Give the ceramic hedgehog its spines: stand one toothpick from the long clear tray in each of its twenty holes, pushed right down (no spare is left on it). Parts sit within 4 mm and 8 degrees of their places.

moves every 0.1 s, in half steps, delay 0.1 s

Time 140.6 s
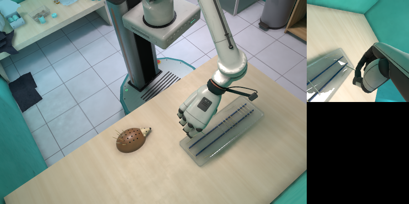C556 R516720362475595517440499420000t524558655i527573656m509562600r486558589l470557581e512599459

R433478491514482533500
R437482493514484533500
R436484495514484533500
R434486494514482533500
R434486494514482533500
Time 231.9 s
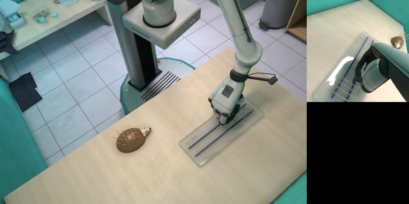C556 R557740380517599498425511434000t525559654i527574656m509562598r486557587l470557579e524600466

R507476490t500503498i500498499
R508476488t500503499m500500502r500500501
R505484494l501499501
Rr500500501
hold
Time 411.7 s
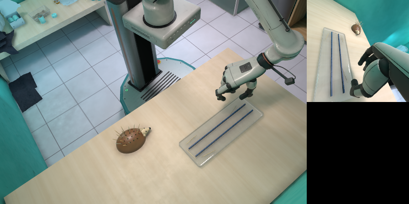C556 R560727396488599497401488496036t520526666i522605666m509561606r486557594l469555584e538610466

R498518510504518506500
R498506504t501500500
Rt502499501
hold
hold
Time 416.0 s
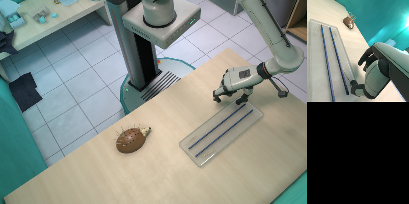C556 R557736398484599501402484509038t521525667i521608669m509561606r486557594l469555584e541618461

R490500502
R493498501
R494498499
hold
hold
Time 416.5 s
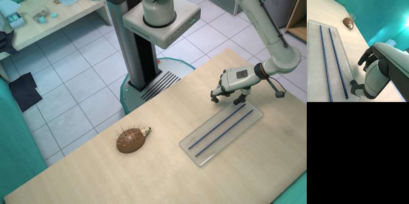C556 R555736398483599500402483508038t521525667i521608669m509561606r486557594l469555584e540617460

R497496501
R497486501
R497476501
R499482502
hold
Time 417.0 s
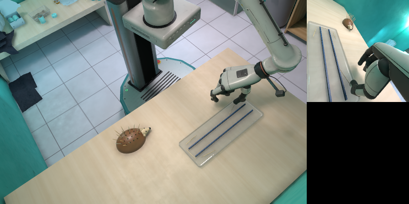C556 R555734398484599500402484508038t521525667i521608669m509561606r486557594l469555584e539615461

hold
R498498499
R498496499498498499500t500502496i500497495
R503488495498488495500t502509487i502492487
R507480490497478492500t503512488i503489488
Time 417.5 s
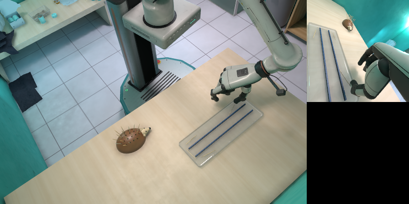C556 R555733398484599500402484508038t521525667i521607668m509561606r486557594l469555584e539615461

R507482485496472489500t502511492i502490493
R507496485497468488500t501508498i501491499
R509506484497468488500i501488500
R509512484495468487500i501490500
R508522486494472489500t501502500i501495500
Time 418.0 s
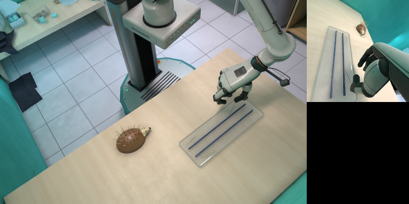C556 R557731394494600495402493482015t524540655i524591657m509561606r486557594l469555584e535606467

R505530489495478491500t500507500i500497500
R503522495498486495500t500500499i500497499r500500499
Rt501507497i502490496m500500497r500501496l501501498
Rt500502500i500499500m500501500r500500499l501500500
Rt500504501r500500501
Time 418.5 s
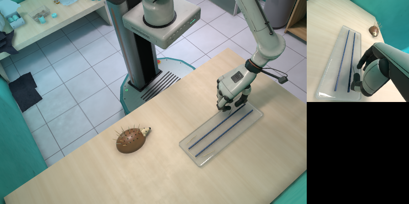C556 R559737391502600492406499466006t524544654i526582656m509561605r486557593l469555584e533604468

Rt500499501i499503501
Rt501507497i501494497m500500497r500501498l500501498
Rt500502500i500501500m500499500r499500500l500500501
Rr500500501l500500501
hold
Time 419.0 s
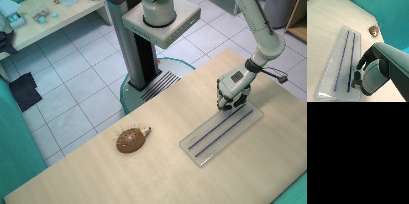C556 R559737391502600492406499466000t525551653i526579655m509562603r486558592l470556583e533604468

hold
R502506505500498500500t499497500i499503500
R507514510i499504500
R505512509500498500500t500497500
hold
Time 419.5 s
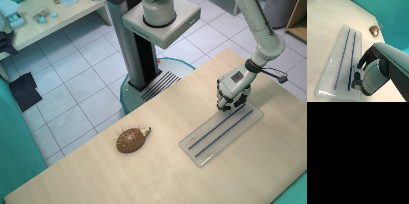C556 R560739392502600492406499465004t524548654i525586656m509561605r486557594l470555585e534605468

hold
hold
hold
R498502499
R498506499
R499508502
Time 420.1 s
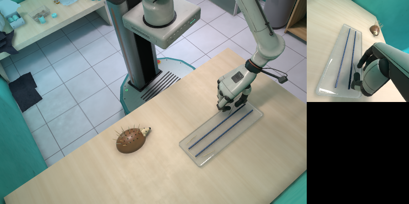C556 R560739392502600492407499464006t525546654i525587656m509561605r486557594l470555585e535605468

R499508502
hold
R498504499
hold
R499504502
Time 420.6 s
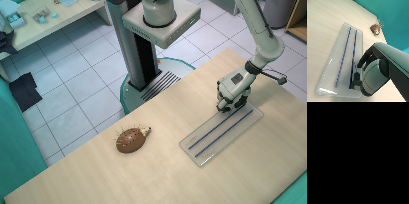C556 R560741392502600492407499464006t525546654i525587656m509561605r486557594l470555585e535606467

R499502502
R499504502
R497498501
Ri500500501
hold
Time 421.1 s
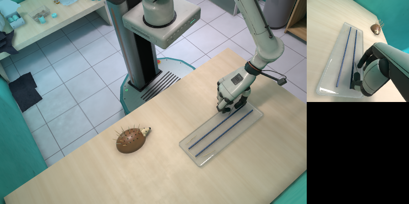C556 R560742392502600492407499464006t525547654i525587656m509561605r486557594l470555585e535607467

hold
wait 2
R497500501500502500500t500505500i501495500
R496502500500504500500
R496502498500508500500i501495500
R496500498501510498500t500503500i500495500
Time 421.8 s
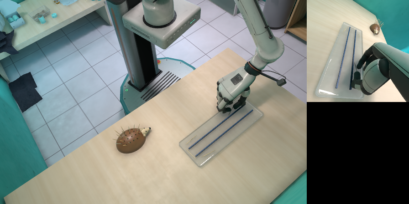C556 R560742392502600492406499467000t525550654i526583656m509561605r486557594l470555585e535607466

R496500500501508498500i500496500
Rt500503500i500496500
Rt500503500i500496500
Rt500504500i500496500
Rt500504500
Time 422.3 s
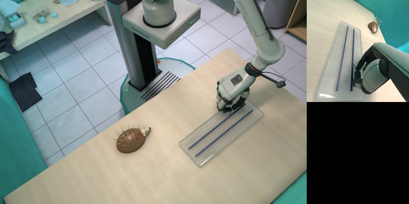C556 R560742392502600492404500471000t525554654i526577656m509561605r486557594l470555585e536608466

Rt500504500i500501500
Rt500504500i500501500
Rt500501499i500498499r500500499l500500499
R498498499t500501499i501496499m500500496r500500496l501501497
R498494499t500501498m500499495l501501496
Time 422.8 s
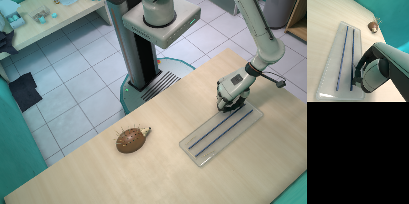C556 R560742392502600492404500471000t525557655i526577656m509561605r486557594l469555584e536608466

R500492500r500500496l501501496
R499490502m500500495r500500496l501501496
hold
Rt500502499i500498499m500500496r500500496l500501497
R497498501m500501497r499501497
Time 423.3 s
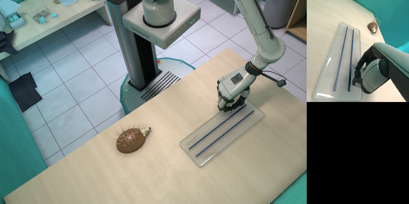C556 R560741392502600492404500471000t525556654i527575656m509561597r486557587l470557578e535607466

Rm500501499r499502498
hold
R500494500
R500490500
R499490502
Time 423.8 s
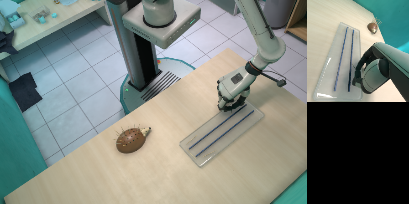C556 R560740392502600492404500471000t525556654i527575656m509562596r486559585l469558577e535607466

R497492501r500500501l501499501
hold
hold
hold
R499496502t500504499i500497499m500500501
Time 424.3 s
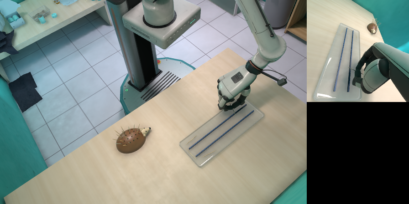C556 R560739392502600492404500471000t525556654i527575656m509562596r486558586l470557578e534606467

R499494502t501506497i501494497m500500499r500501498l500501499
R497492501t501507497m500501498r500501497l500501498
R497488501t501507497i501493496m500501497r500501497l500501497
R497484501t501508497i501493496m500501497r500501497
R500484500t501508496i502492496m500501497r500501497l500501498
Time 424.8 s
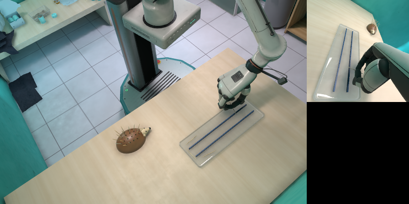C556 R559737392502600492404500471000t525558654i527574656m510563594r486559583l469558575e534605467

R500490500t501509496m500501497l500501498
Rr499501498
Rm500500498r499501498
Ri501491495l501500499
R498496499500498500500
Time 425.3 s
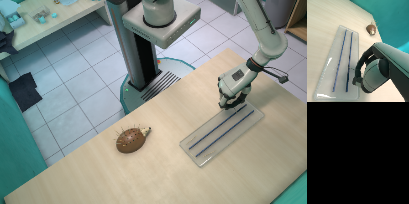C556 R560735392502600492404500471000t525558654i528574656m510564590r485561580l469559573e533604468

R503488488499490497500
R511482476498478495500
R514490469499472493500
R515506467499470493500t501510495i501490495
R513524471496474494500t501512494i501488493
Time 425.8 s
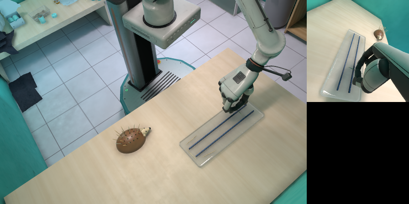C556 R563734386507599493411503455000t525558654i528574656m510564589r485561580l469559572e531602468

R511530476496480494500t502514493i502486492
R506526487498488495500t503515492i503485491
R501516498t503517491i503485491
R499510502m500500501r500500501l500500501
R497506501
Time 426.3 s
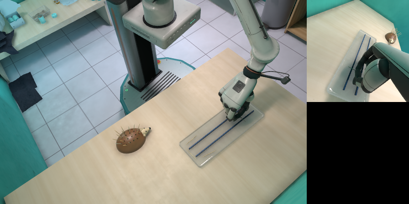C556 R565740382511599493417505444000t524558655i527573656m510564589r485561580l469559572e531604466

Ri503484490m500500502
Rl501500501
hold
Rt503515492i503487492r500500501
Rt502512493i502489493m499499501l501499501
Rt502509495i502492495m499499503r500499502l501499502
Rt501506497i501495497
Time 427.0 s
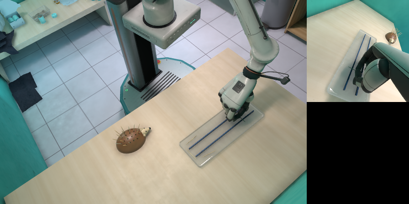C556 R565740382512599492417505444000t524558655i527573656m509563592r486560582l469559574e532604466

R499502502t500502499i500498499m501501500r500500499l500501500
R499504502t500499500i499500500m501501498l500501499
Ri500501500
Rt500498500i500502500
Rt500497500i500503500
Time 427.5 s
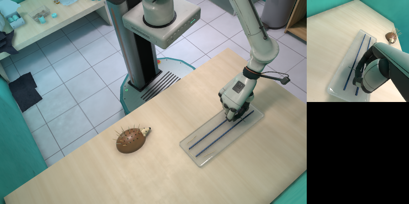C556 R565741382512599492417505444000t524557654i527573656m510564591r486560582l469559574e532605466

Rt500493500i499508500m500500502r500500502l500499501
R497496501t500490501i498511501m499501505r500497504l501498505
R497488501t500494500i498508501m499498509r500496505l500499505
R499484502t500498500i499503501m499499508r500496505l501498507
R499482502500498500500t500504500i500497500m500498509r500500508l501498506
